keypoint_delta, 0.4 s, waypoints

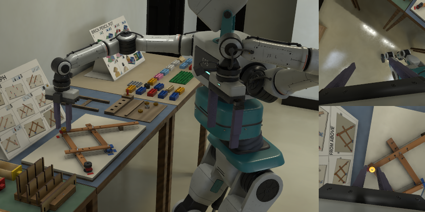R -359 882 1841, 0 100 0, 94 0 -34, 36. L 202 622 1288, 0 100 0, -35 0 94, 128. Base. Camera 942, 1 39 92, 100 -4 0

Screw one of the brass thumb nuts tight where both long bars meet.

R500500500534500488467500512
